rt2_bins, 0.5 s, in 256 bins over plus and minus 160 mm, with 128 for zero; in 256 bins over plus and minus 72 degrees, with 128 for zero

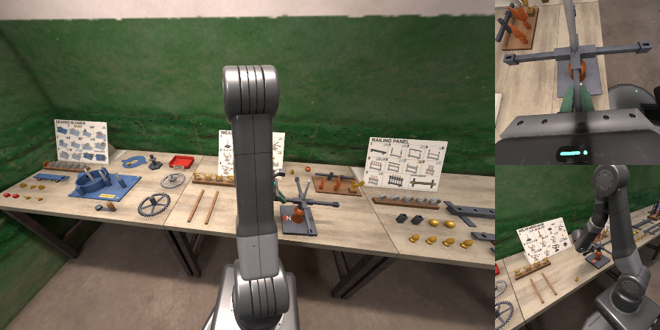R 431 -87 157, 4 -63 -77, -100 -6 0, 11. Base. Head 7 38. Camera -83 11 736, 79 10 -61, 12 -99 0

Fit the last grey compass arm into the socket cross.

0 129 119 126 126 128 128 254 128 128 128 128 128
